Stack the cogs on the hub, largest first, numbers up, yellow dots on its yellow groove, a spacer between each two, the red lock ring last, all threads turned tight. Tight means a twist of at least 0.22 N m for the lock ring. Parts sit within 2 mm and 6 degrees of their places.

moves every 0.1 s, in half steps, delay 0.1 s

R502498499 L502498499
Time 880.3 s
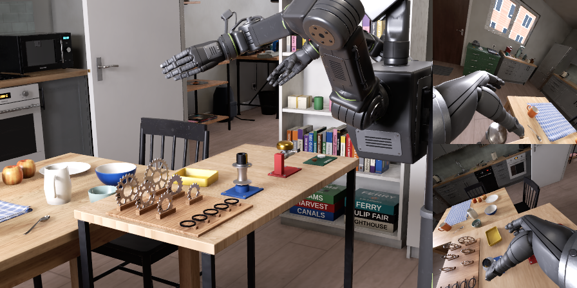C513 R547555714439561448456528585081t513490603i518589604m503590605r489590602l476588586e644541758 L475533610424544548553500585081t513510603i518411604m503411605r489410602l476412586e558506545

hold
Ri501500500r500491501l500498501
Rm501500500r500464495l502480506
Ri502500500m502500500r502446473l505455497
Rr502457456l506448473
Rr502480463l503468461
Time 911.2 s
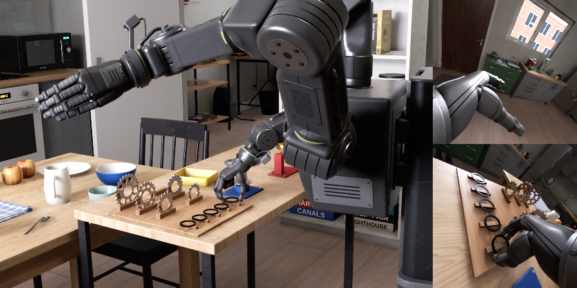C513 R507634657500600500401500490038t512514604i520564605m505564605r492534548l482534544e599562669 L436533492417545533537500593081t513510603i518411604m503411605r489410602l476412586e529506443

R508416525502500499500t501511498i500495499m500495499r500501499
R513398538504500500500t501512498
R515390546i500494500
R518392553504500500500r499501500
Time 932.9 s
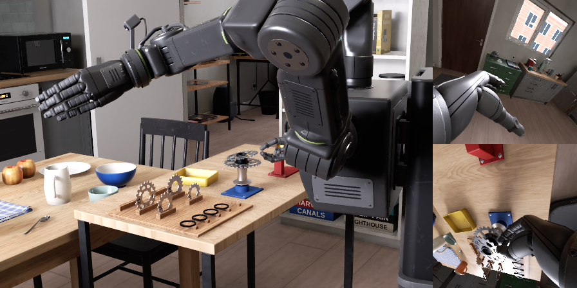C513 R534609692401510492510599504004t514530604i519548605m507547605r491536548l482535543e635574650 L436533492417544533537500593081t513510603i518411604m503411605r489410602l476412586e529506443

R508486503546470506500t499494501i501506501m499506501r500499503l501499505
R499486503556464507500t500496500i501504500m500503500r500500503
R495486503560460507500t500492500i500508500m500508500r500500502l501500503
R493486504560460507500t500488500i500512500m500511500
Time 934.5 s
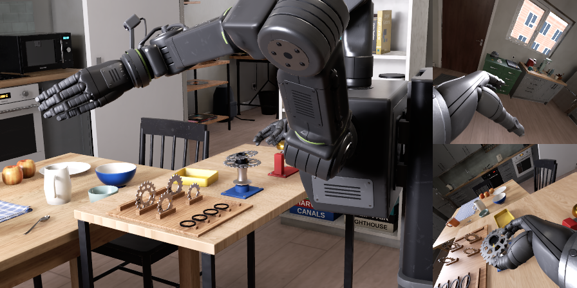C513 R532601692432549445448520583048t513509604i520569605m506569605r491534555l482533550e632584649 L436533492417544533537500593081t513510603i518411604m503411605r489410602l476412586e529506443

R478490496556454496500e469490527
R472492494554452488500
R466494495552450482500e461440547
R466496495553450480500e462416549
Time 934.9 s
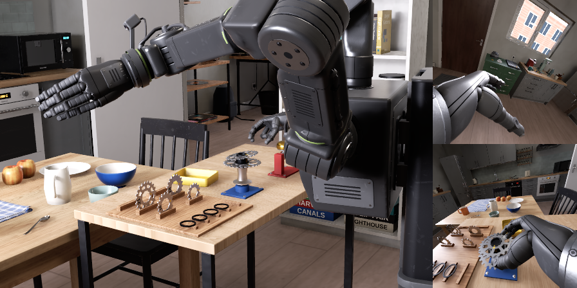C513 R529600692451571450424493565048t513509604i520569605m506569605r491534555l482533550e626580655 L436533492417544533537500593081t513510603i518411604m503411605r489410602l476412586e529506443

R465498493553448480500e460408545
R464498491553448480500e456412541
R463498490551450481500e450426535
R462498488551450481500
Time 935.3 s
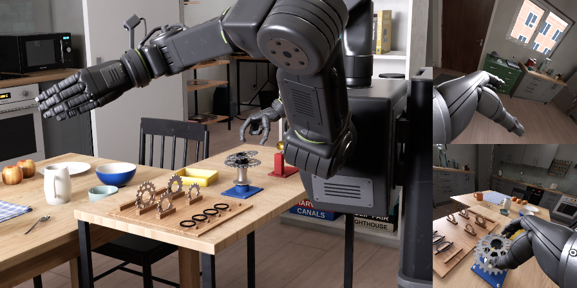C513 R523600692475590464407488535048t513509604i520569605m506569605r491534555l482533550e619565663 L436533492417545533537500593081t513510603i518411604m503411605r489410602l476412586e529506443

R464498487551450481500
R467500488551450481500
R472500490545456482500
R478498491536464486500
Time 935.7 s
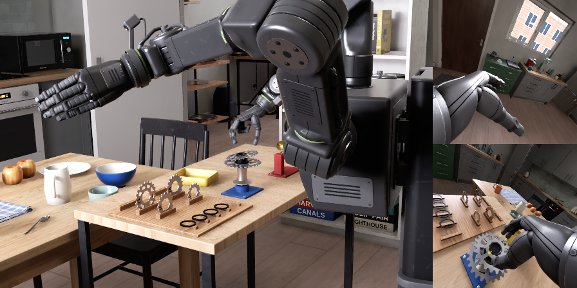C513 R517601690494599488400494503048t513509604i520569605m506569605r491534555l482533550e610558667 L436533492417545533537500593081t513510603i518411604m503411605r489410602l476412586e529506443

R488498495522478491500
R495498496
hold
hold
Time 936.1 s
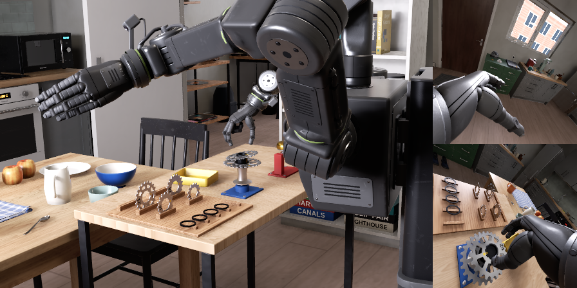C513 R515601690500600500401500489048t513509604i520569605m506569605r491534555l482533550e607556668 L436533492417545533537500593081t513510603i518411604m503411605r489410602l476412586e529506443

hold
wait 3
R504508500500500504500
R507518501500500509500
R509526500499498512500
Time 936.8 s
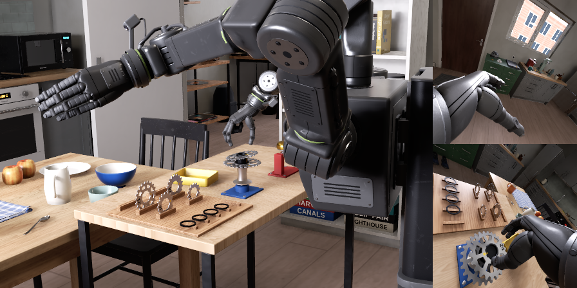C513 R516602690498600500401498490048t513509604i520569605m506569605r491534555l482533550e608557667 L436533492417545533537500593081t513510603i518411604m503411605r489410602l476412586e529506443

R509526500499498512500
R506522499
R504518498
R501512497
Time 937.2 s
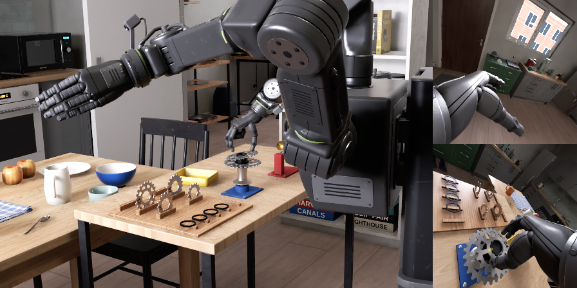C513 R516606691493600499401493489048t513509604i520569605m506569605r491534555l482533550e610558667 L436533492417544533537500593081t513510603i518411604m503411605r489410602l476412586e529506443

R501510497
R501508497
hold
R502500499500498500500
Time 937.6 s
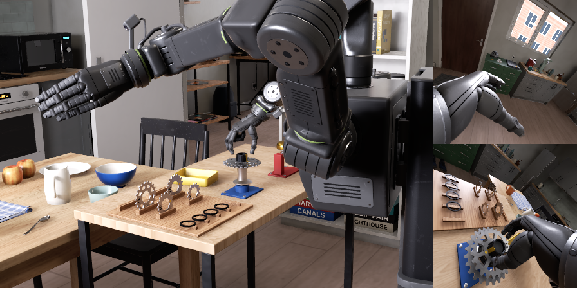C513 R516608690493600499401493489048t513509604i520569605m506569605r491534555l482533550e610559667 L436533492417545533537500593081t513510603i518411604m503411605r489410602l476412586e529506443

R502494499
R502480499
R501468497
R501470497
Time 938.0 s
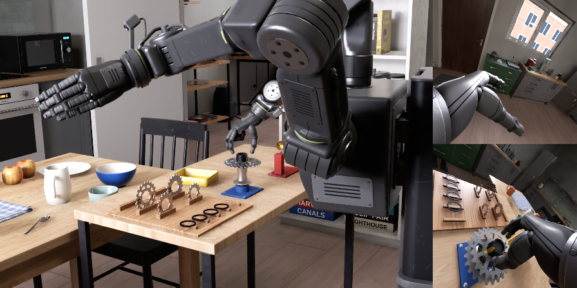C513 R516606691493600499401493488048t513509604i520569605m506569605r491534555l482533550e610558667 L436533492417545533537500593081t513510603i518411604m503411605r489410602l476412586e529506443

hold
hold
hold
hold
hold
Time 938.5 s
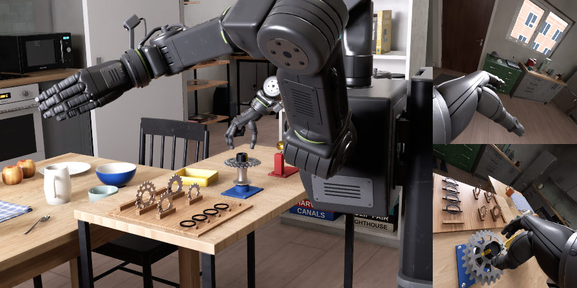C513 R516604690493600499401493488048t513509604i520569605m506569605r491534555l482533550e610558667 L436533492417545533537500593081t513510603i518411604m503411605r489410602l476412586e529506443

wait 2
R494496476t500498500i500502500m500502500
R484496452501502497500
R470498414
R460504388502502495500
R456524374
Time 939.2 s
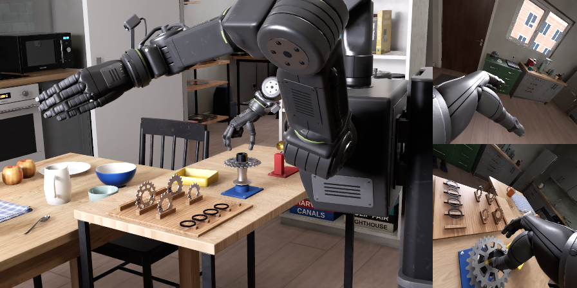C513 R513604682495600500401495489051t513507604i520571605m506571605r491534555l482533550e609558667 L436533492417544533537500593081t513510603i518411604m503411605r489410602l476412586e529506443

R457546376500500496500
R458566380500500496500
R461578385500500496500
R465582397498502496500
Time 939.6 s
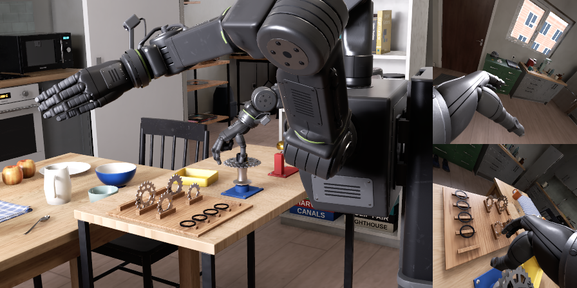C513 R506610663498600501401498489052t513507604i520571605m506571605r491534555l482533550e603556669 L436533492417545533537500593081t513510603i518411604m503411605r489410602l476412586e529506443

R471582414
R481568442
R491550469500500500500
R498528487
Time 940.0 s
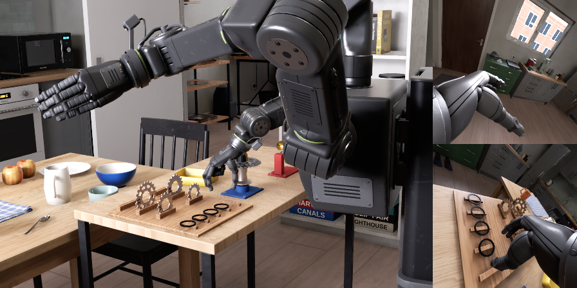C513 R500624648500600500400500490052t513507604i520571605m506571605r491534555l482533550e591556670 L436533492417545533537500593081t513510603i518411604m503411605r489410602l476412586e529506443

hold
R502502499
hold
hold
hold
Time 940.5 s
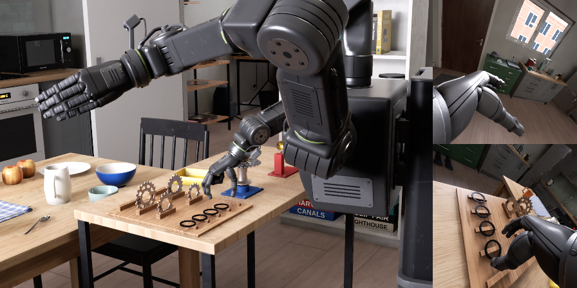C513 R500628646500600500400500490052t513507604i520571605m506571605r491534555l482533550e589556671 L436533492417545533537500593081t513510603i518411604m503411605r489410602l476412586e529506443

hold
R503498501
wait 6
R502512499
R502524499
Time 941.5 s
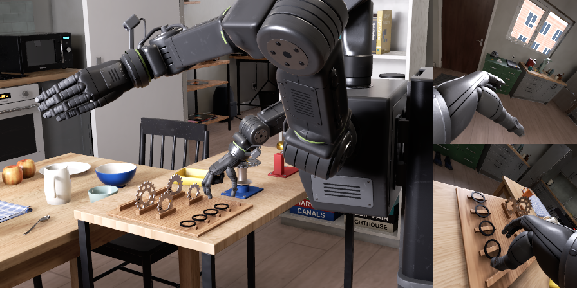C513 R500628646500600500400500490052t513507604i520571605m506571605r491534555l482533550e589557671 L436533492417545533537500593081t513510603i518411604m503411605r489410602l476412586e529506443

R502536499
R502538499499498498500
R502530499
R502522499
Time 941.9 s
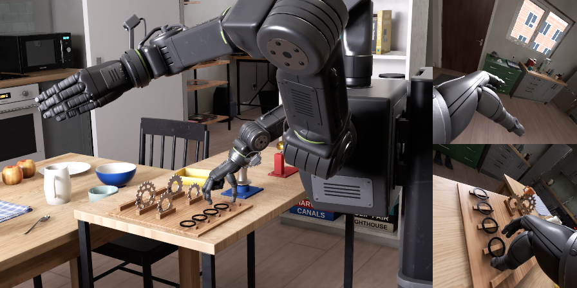C513 R500633646500600500401500490052t513507604i520571605m506571605r491534555l482533550e588558671 L436533492417545533537500593081t513510603i518411604m503411605r489410602l476412586e529506443

hold
hold
R502500499
Rt500504500i500497500m500497500
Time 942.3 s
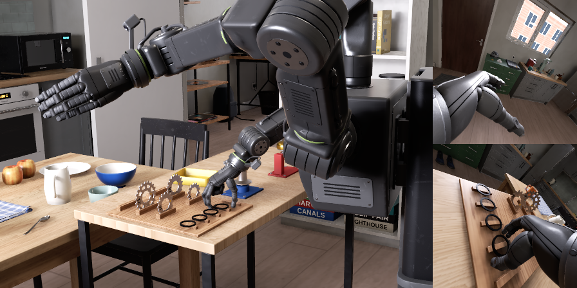C513 R500636646500600500401500489052t513507604i520571605m506571605r491534555l482533550e586559671 L436533492417544533537500593081t513510603i518411604m503411605r489410602l476412586e529506443

Rt500506500i500495500m500495500
Rt500506500i500495500
Rt500505500i500495500m500495500
Rt500502500i500499500m500499500
Rt500507499i500496499m499497499r500500499
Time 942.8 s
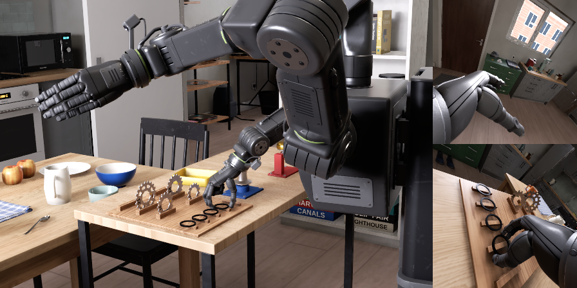C513 R500636646500600500401500489040t513513604i520566605m506566605r491534555l482533550e586559671 L436533492417545533537500593081t513510603i518411604m503411605r489410602l476412586e529506443

Rt501515498i499494499m499494499r500500497l501500498
Rt501518497i499492499m499492498
Ri499492499
Rt501517497i499490499m500490498r500500498l501500498
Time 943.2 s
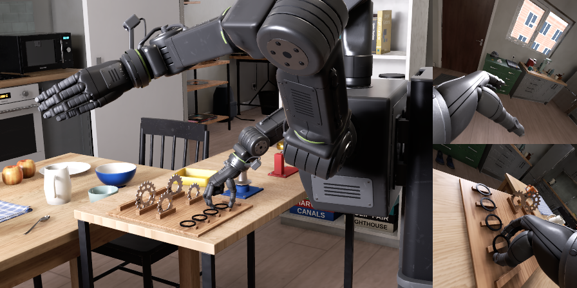C513 R500636646500600500401500489037t513516604i520565605m505565605r491534553l482533548e586559671 L436533492417545533537500593081t513510603i518411604m503411605r489410602l476412586e529506443

Rt501516497r500500498
Rt501515497i499491499m500491498r500500498l500500498
Rt501513498i500493499m500493499r500500498l500500498
Rt500511498i500494499m500495499r500500498
R502498499t500509498i500495499r500501498l500501498
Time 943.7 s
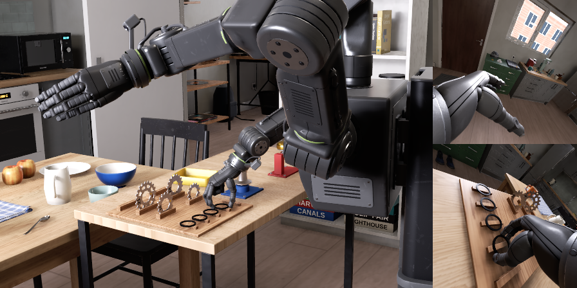C513 R500636646500600500401500489037t513515605i520564605m505565605r492533550l482533545e586559671 L436533492417545533537500593081t513510603i518411604m503411605r489410602l476412586e529506443

R502492499t500508499i499496500m501496499
R503482501t501508499
R505458511t501509499r500501499l500501499
R510434524503500501500t501510499
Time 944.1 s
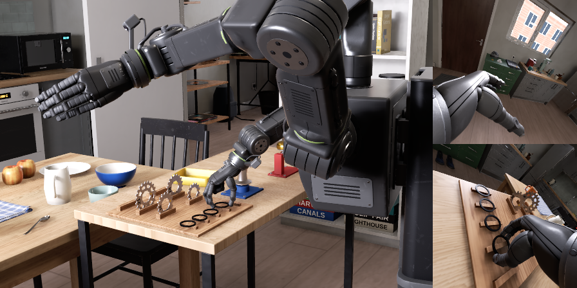C513 R500633647501600500401501489038t512514604i520564606m506565605r492534548l482534544e588558671 L436533492417545533537500593081t513510603i518411604m503411605r489410602l476412586e529506443

R519412546t501509499r500501499
R527402565504500500500r500501499
R532402580506500499500t501508499
R536408587506500499500r500501500
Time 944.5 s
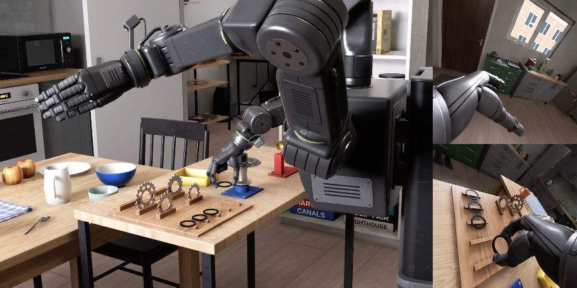C513 R504618657500600502401500490038t513514605i520564606m506565605r492536547l482535543e599556670 L436533492417544533537500593081t513510603i518411604m503411605r489410602l476412586e529506443

R538420595506500499500l500500501
R541432602508500498500t500507499r500500501
R541452605509500500500
R540470603509500500500
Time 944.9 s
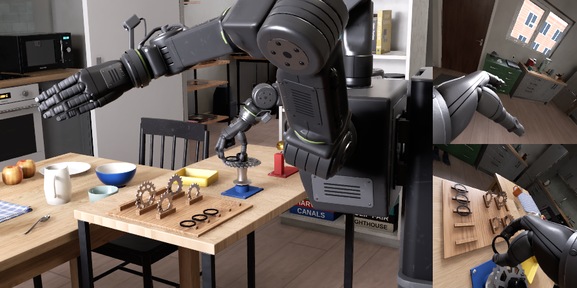C513 R510606672501600506401501489038t513514604i520564606m506565605r492536548l482535544e605557668 L436533492417544533537500593081t513510603i518411604m503411605r489410602l476412586e529506443

R534492588
R528506569506502499500
R520512548
R514512531
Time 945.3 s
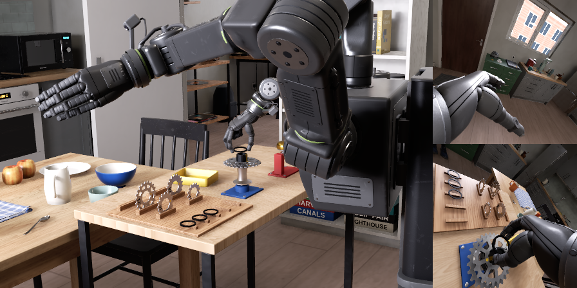C513 R516605688501600510401501490038t512514604i520564606m506565605r492536548l482535544e609558667 L436533492417545533537500593081t513510603i518411604m503411605r489410602l476412586e529506443

R508506516502500499500
Rt501508499m499496499
R503500501502500499500
hold
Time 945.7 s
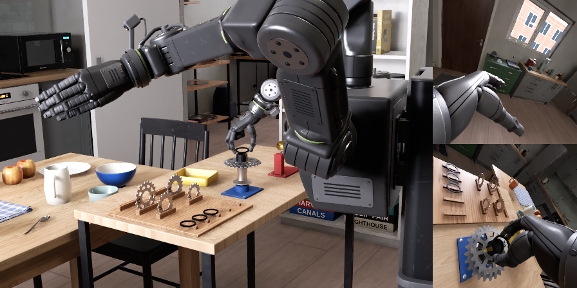C513 R517606690501599510401502490038t513514604i520564606m505565605r492536548l482535544e609558667 L436533492417545533537500593081t513510603i518411604m503411605r489410602l476412586e529506443

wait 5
R501498497
hold
hold
R500504496496500502500t500509499i500496499r500500499l500500499
R500508496494500501500
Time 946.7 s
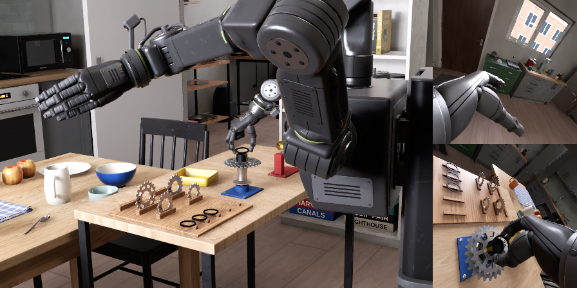C513 R516607690501599510401502490038t513514604i520564606m505565605r492536548l481535544e609558667 L436533492417545533537500593081t513510603i518411604m503411605r489410602l476412586e529506443

R499510498
R500506500t500510498
R502504499t500511498i499495499m501495499
R501502497
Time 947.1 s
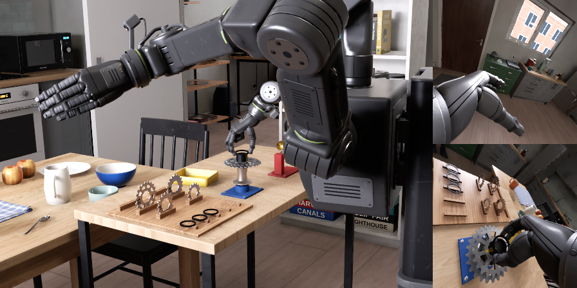C513 R516608690501600508401502490037t512514604i520564605m505565605r492536547l481535543e609558667 L436533492417545533537500593081t513510603i518411604m503411605r489410602l476412586e529506443

R502502499i499494499
Rt501511498
R501500502496500500500
R501500502491500500500m499494499
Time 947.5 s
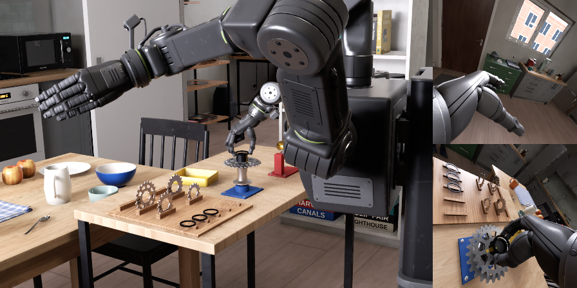C513 R516609690501600507401501490037t512514604i520564605m506565605r492536547l481535543e609558667 L436533492417544533537500593081t513510603i518411604m503411605r489410602l476412586e529506443

R501502502486500498500
R501502502486500498500
R500504500487500497500
R502504499490500498500
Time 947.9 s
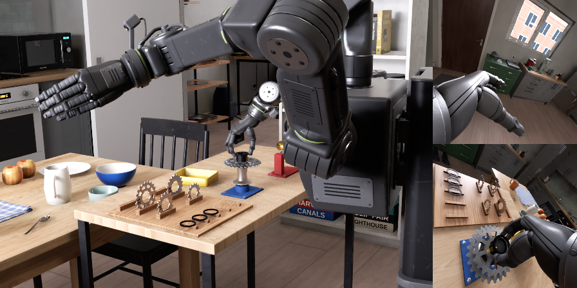C513 R516610690502600499401502490037t512514604i520564605m505565605r492536547l481535543e607558668 L436533492417545533537500593081t513510603i518411604m503411605r489410602l476412586e529506443

R502508499
R503510496
R501514497
R501514497t501508499i500496500m500496499
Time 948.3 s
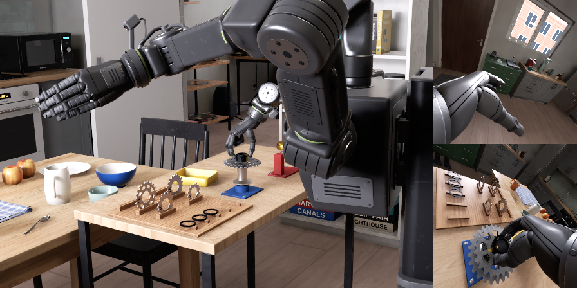C513 R516611690502600497401502490037t512514604i520564605m505565605r492536547l481535543e606558668 L436533492417545533537500593081t513510603i518411604m503411605r489410602l476412586e529506443

Rt500503500i500499500m500499500
Rt500499500i500501500m500501500
Rt500499500i500501500m500501500
Rt500498500i500502500m500502500
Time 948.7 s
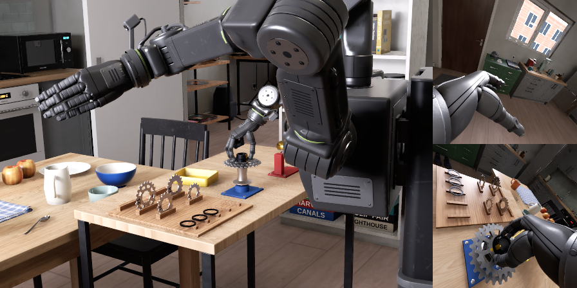C513 R516613690502600497401502490040t512513604i520565605m505566605r492536547l481535543e606558668 L436533492417545533537500593081t513510603i518411604m503411605r489410602l476412586e529506443

Rt500498500i500503500m500503500
Rt500496500i500504500m500504500
Rr500500501l500500502
Rr500498505l500499503
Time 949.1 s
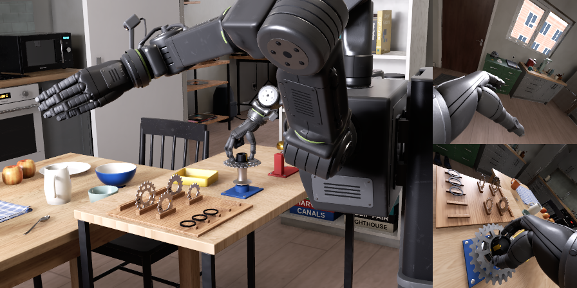C513 R516613690502600497401502490046t512510604i520569605m505569605r492536547l481535543e606558668 L436533492417544533537500593081t513510603i518411604m503411605r489410602l476412586e529506443

Rt501499500l501499505
Rr500499503l501499504
R502494499r500500502l500500502
R502488499r500500502l500500501
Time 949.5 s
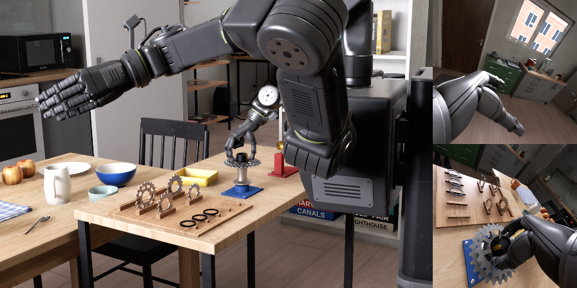C513 R516613690502600497401502490049t513509604i520570605m505570605r492534552l482533548e606558668 L436533492417545533537500593081t513510603i518411604m503411605r489410602l476412586e529506443

R502472499l500500501
R501456497r500500502l501499502
R501448497r500500502
R501452497
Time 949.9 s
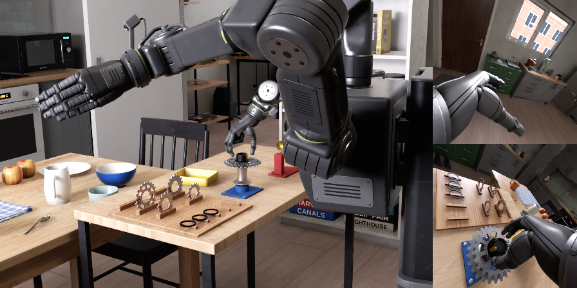C513 R516608690502600497401502490049t513509604i520570605m505570605r492534554l482533549e606558668 L436533492417545533537500593081t513510603i518411604m503411605r489410602l476412586e529506443

R502468499
hold
hold
hold
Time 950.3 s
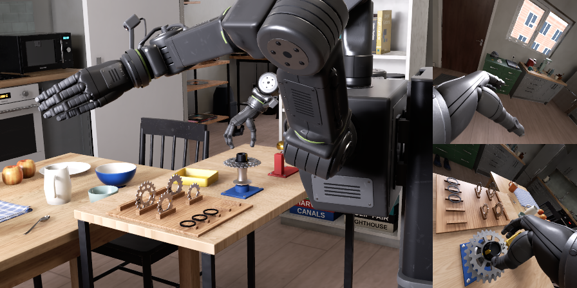C513 R516603690502600497401502490049t513509604i520570605m505570605r492534555l482533550e607557668 L436533492417545533537500593081t513510603i518411604m503411605r489410602l476412586e529506443

hold
R503498496
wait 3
R481496489496506502500t500503500i500497500m500497500
R459494476488514504500t500509500i500492500m500492500
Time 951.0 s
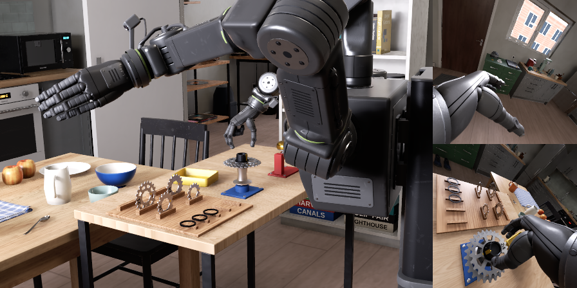C513 R516603690502600497401502490049t513509604i520570605m505570605r492534555l482533550e607557668 L436533492417544533537500593081t513510603i518411604m503411605r489410602l476412586e529506443

R424490458479524506500t500512500i500488500m500488500e452480511 Le498502501
R398488447473532509500t500511500i500489500m500488500
R383486439469538509500t500502500i500498500m500499500
R379488434467540510500t501508498i499496499m500496498r500500499l500500499
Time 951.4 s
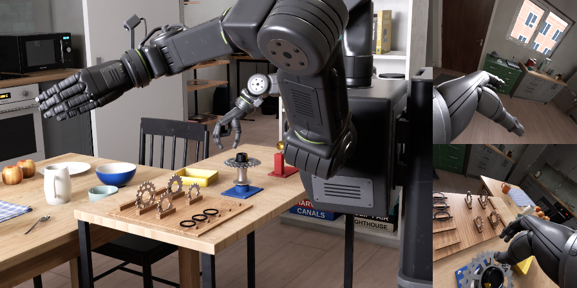C513 R500601682496598483400497507025t513520604i520557605m505558605r492534555l482533550e596553670 L436533492417545533537500593081t513510603i518411604m503411605r489410602l476412586e529506443

R378492432465542511500t500502500i500498500m500497500r499500500l500501500
R378500432463542512500t500502500i500497500m500497500e405478499
R377508431463542512500t500507498i500495499m500496499r500500498l500500499e404476493
R378514432465540511500t500499500i500499500m500499500r501500500l500499500
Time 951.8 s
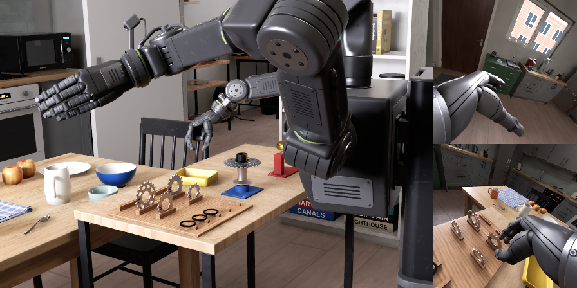C513 R481601671486593467404496529020t513523604i520555605m505556605r491534555l482533550e585551670 L436533492417545533537500593081t513510603i518411604m503411605r489410602l476412586e529506443

R380518433468540512500t500505499i500497499m500497499l500500499
R388524436470538511500t500497502i500502501m500501501r500500501l500500501
R413540444476528510500t500501500i500499500m500499500e415510479
R439552455485518506500t500497501i500502501m500502501e432520481
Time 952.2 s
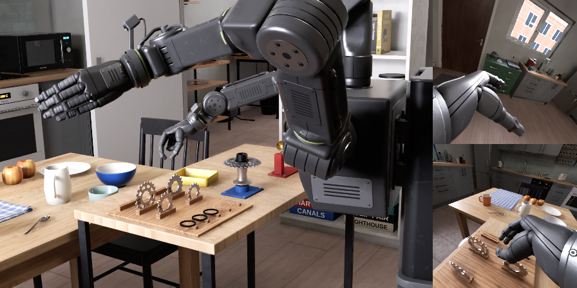C513 R458605659470583454415499552016t513525604i520554605m505554605r492534555l482533550e564548667 L436533492417545533537500593081t513510603i518411604m503411605r489410602l476412586e529506442

R466556468493510504500i500501500
R483546480
R495530489
hold
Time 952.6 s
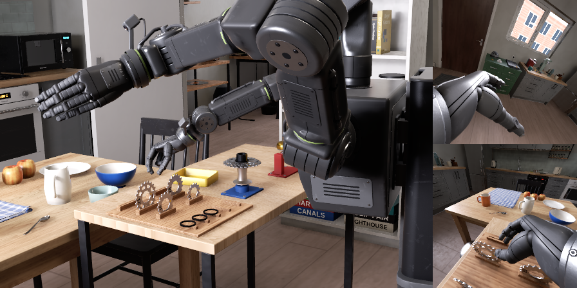C513 R453613655467582452417500556019t513524604i520555605m505555605r492534555l482533550e558550665 L436533492417545533537500593081t513510603i518411604m503411605r489410602l476412586e529506442

hold
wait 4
R503498501
hold
hold
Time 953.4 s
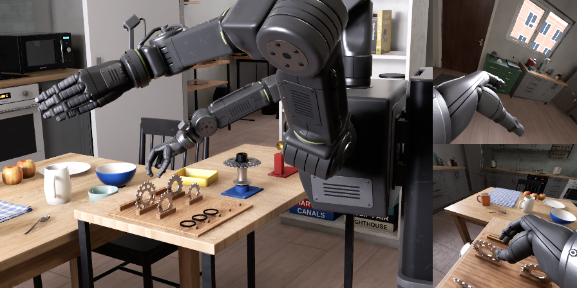C513 R453614655467582452417499556019t513524604i520555605m505555605r492534555l482533550e557551665 L436533492417545533537500593081t513510603i518411604m503411605r489410602l476412586e529506442

hold
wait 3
R499506494e496516500
R496516488e493524499
R492524484e485528497
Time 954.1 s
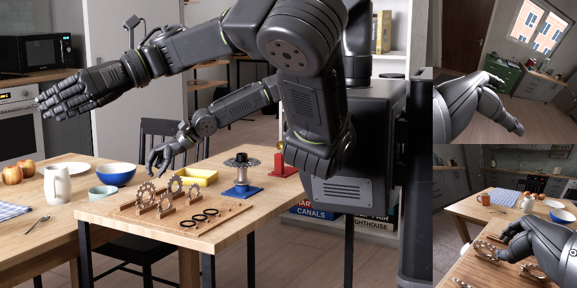C513 R453615654467582452417499556019t513524604i520555605m505555605r492534555l482533550e557553665 L436533492417545533537500593081t513510603i518411604m503411605r489410602l476412586e529507442

R491526482e481520494
R492524484e486516494
R494520488
hold
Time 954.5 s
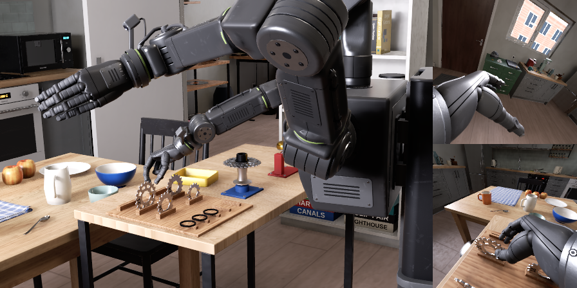C513 R451619652467582452417499556019t513524604i520555605m505555605r492534555l482533550e554556664 L436533492417545533537500593081t513510603i518411604m503411605r489410602l476412586e529507442

R500502496
hold
hold
hold
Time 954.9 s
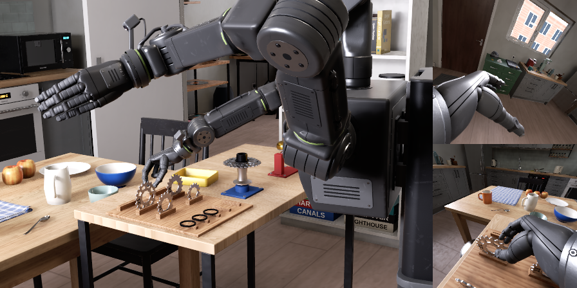C513 R451620651467581452417499556019t513524604i520555605m505555605r492534555l482533550e554556664 L436533492417545533537500593081t513510603i518411604m503411605r489410602l476412586e529507442

Rt500503500i500498500m500497500
Rt500505500i500495500m500495500
Rt500505500m500495500
Rt500505500i500495500m500495500
Rt500505500i500495500m500495500
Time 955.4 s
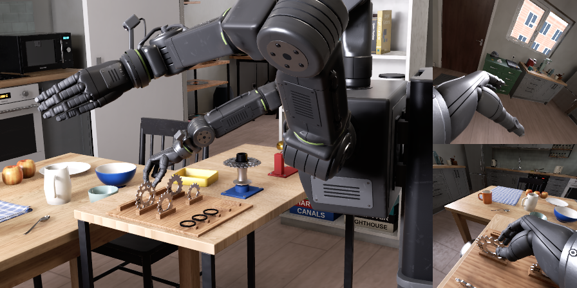C513 R451620651467582452417499556009t513529605i520550605m505550605r492534555l482533550e554556664 L436533492417545533537500593081t513510603i518411604m503411605r489410602l476412586e529507442

Rt500504500i500495500m500495500
Rt500505500i500495500m500494500
Rt500505500i500495500m500495500
Rt500502499i500498499m500499499
